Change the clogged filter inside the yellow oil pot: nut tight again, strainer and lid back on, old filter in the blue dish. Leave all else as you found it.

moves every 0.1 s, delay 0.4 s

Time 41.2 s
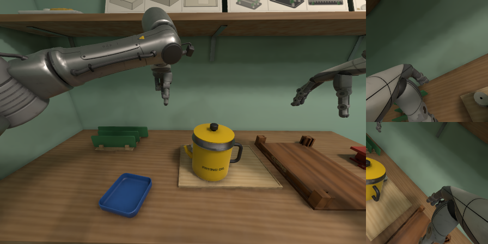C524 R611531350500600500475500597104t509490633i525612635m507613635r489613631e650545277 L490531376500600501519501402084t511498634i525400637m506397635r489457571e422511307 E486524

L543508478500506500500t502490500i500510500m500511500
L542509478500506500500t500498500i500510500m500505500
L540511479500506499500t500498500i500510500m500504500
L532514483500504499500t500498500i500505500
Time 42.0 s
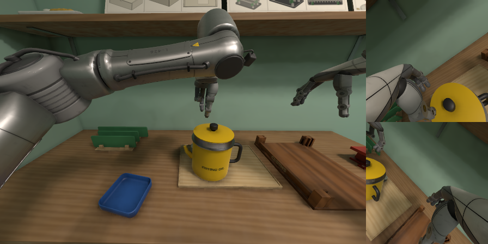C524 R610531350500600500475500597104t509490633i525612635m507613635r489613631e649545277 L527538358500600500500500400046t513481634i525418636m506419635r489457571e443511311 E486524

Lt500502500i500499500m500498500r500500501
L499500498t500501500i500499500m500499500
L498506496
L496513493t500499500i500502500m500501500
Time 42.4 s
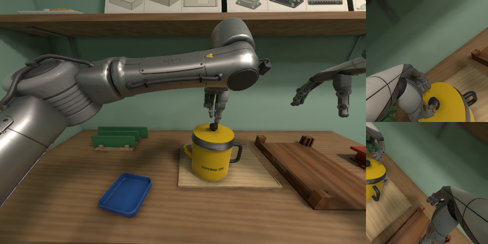C524 R610530350500600500475500597104t509490633i525612635m507613635r489613631e649545277 L532542356500600500499500400039t514477634i525421635m507422635r489457571e445512311 E486524

L497517494t501496500i500505500m500504500
L498516497i500505500m500504500
L499510499t501496500i500505500m500504500
Lt500497500i500505500m500504500
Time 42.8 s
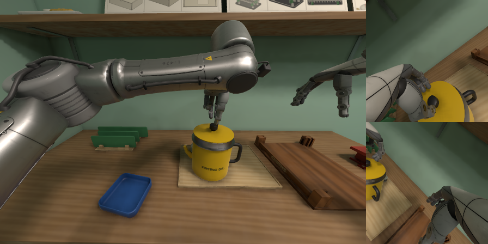C524 R610531350500600500475500597104t509490633i525612635m507613635r489613631e649545277 L531545355500600500499500400041t514478634i525421636m507421635r489457572e444513312 E486524

Lt500497500i500505500m500504500
Lt500497500i500505500m500504500
Lt501497500i500503500m500504500
Lt500501500i500500499m500502500
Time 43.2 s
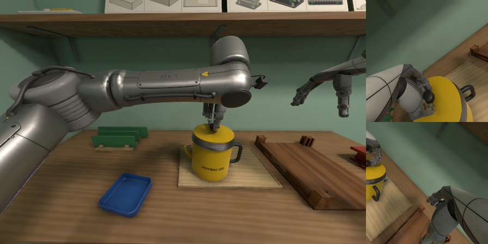C524 R610531350500600500475500597104t509490633i525612635m507613635r489613631e649545277 L531550355500600500499500400030t515473634i525428636m507426635r489457572e443516313 E486524

Lt500494499i499504499m500502499r500500499
Lt501486497i499508498m500505498r500500497
Lt501486497
Lt501486497i499508498m500506498r500500497
Lt501486497r500500497
Lt501486497m500507498r500500497
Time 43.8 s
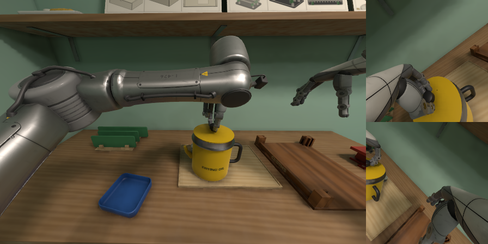C524 R610531350500600500475500597104t509490633i525612635m507613635r489613631e649545277 L531549355500600500499500400025t515471634i525432635m507430635r489457571e443515313 E486524

L499499498t501486496i499508498r500500497
L498498497t501485496r500499497
Lt501485495i499509497m499507497r500499497
Lt501485496r500499497
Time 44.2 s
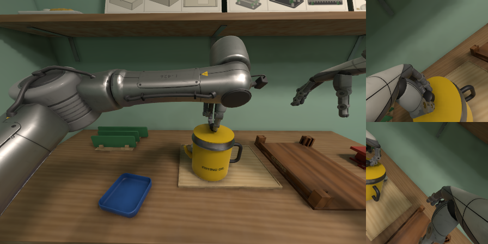C524 R610530350500600500475500597104t509490633i525612635m507613635r489613631e649545277 L531549355500600500499500400023t515470634i526432636m507430635r489457567e443515313 E486524

Lt501485496i498509497
Lt501484495r500499498
L499494499t501483495m500507497e503495498
L499486499t501483495i498509497r500498499
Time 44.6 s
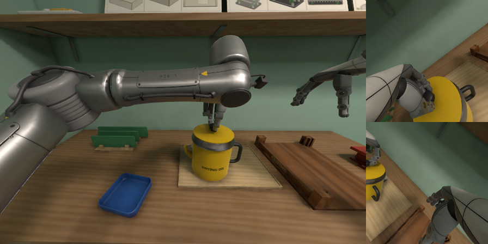C524 R610531350500600500475500597104t509490633i525612635m507613635r489613631e649545277 L531549354500600500499500400023t515470634i526432636m507430635r489456563e443515313 E486524

L493480505t501482495i498510497m500508497
L484477516500501500500t501482495
L475481528500502500500t501482495
L469490535501503500500t501482495
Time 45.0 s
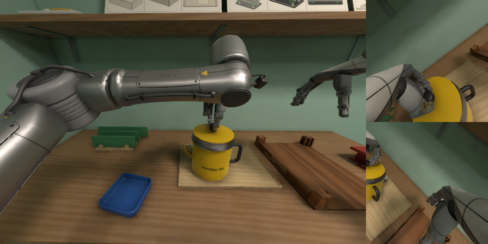C524 R610531350500600500475500597104t509490633i525612635m507613635r489613631e649545277 L531548354500600500499500400023t515470634i526432636m506431635r489454561e443513312 E486524

L466498538501504500500t501482495
L466503538500504500500t501482495
L466507538500504499500t501482495e484513504
L467511537501504499500t501482495
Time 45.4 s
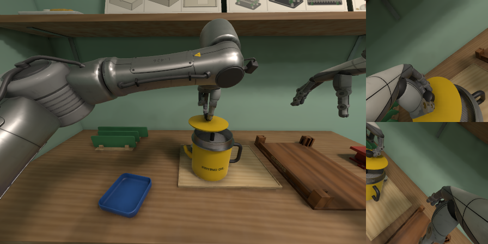C524 R610531350500600500475500597104t509490633i525612635m507613635r489613631e649545277 L523540363499600500497500400022t515470634i526432636m506431635r489453560e438513312 E486524

L467514536501504500500t501482495
L468517536501504500500t501482495
L470522535501504500500t501482495
L471526533501504500500t501482495
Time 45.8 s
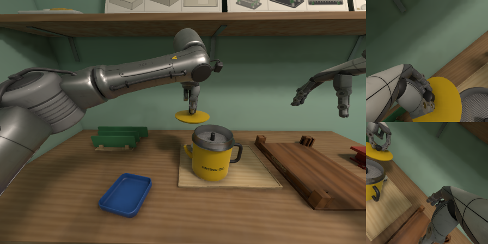C524 R611530350500600500475500597104t509490633i525612635m507613635r489613631e650545277 L509542381500600499490499400022t515470634i526432636m506431635r489453560e430519313 E486524

L472529531501504500500t501482495
L474532529501504499500t501482495e495522505
L477536526501504499500t501482495e496523505
L480540522501504500500t501482495e498525505
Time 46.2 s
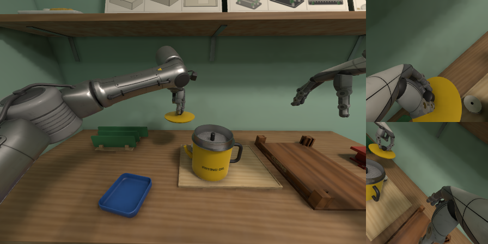C524 R611530350500600500475500597104t509490633i525612635m507613635r489613631e650545277 L495551397500600499484499401022t515470634i526432636m506431635r489453560e426528315 E486524

L484544517501503500500t501482495
L489546513501503500500t501482495
L493542508501503500500t501482495
L496534503t501482495
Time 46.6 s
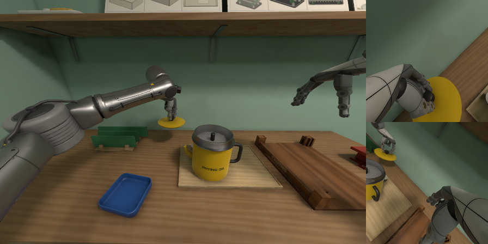C524 R611531350500600500475500597104t509490633i525612635m507613635r489613631e650545277 L484566409500600500478500402022t515470634i526432636m506431635r489453560e423538317 E486524

L498525500501501500500t501482495
L499520498t501482495
L499514498t500491498i499505499m500504499
Lt500499500i500501500m500501500
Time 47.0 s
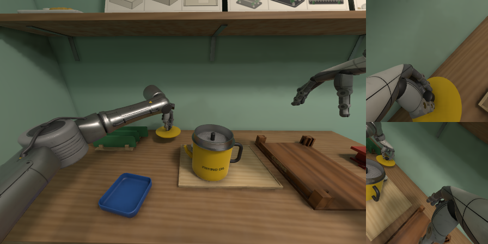C524 R611530350500600500475500597104t509490633i525612635m507613635r489613631e650545276 L480585415500600500474500404022t515470634i526432636m506431635r489453560e422548318 E486524

Lt500501500i500499500m500499500
hold
Lt500500499i500499500m500499500
Lt500501500i500499500m500499500
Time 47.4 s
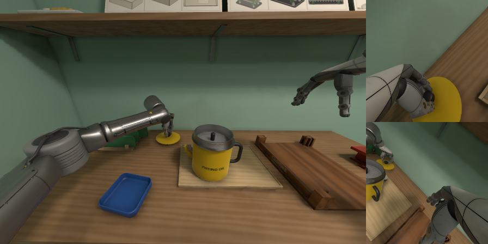C524 R611530350500600500475500597104t509490633i525612635m507613635r489613631e650545277 L480593415499600501473500404023t515470634i526432636m506431635r489453560e421553318 E486524

Lt499504500i500495500m500495500
Lt499506500i500492500m500494500r500502505
Lt499504500
Lt500501500r500501506
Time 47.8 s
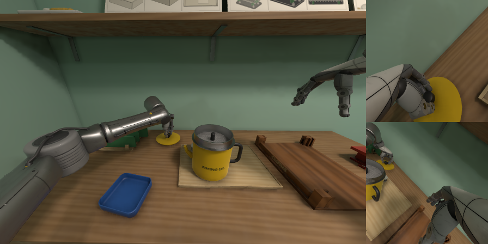C524 R611530350500600500475500597104t509490633i525612635m507613635r489613631e650545277 L480593415500600501473501404027t515472634i526430636m507428635r489453560e420553318 E486524

L499496498t501496500i500504499m500503500r500502507
L499485498i500503500m500501500
L502473496t501492499i499505499m500503499r500501502e505483500
L508464489500503500500t500499500i500502500m500502500r500500501e504477499
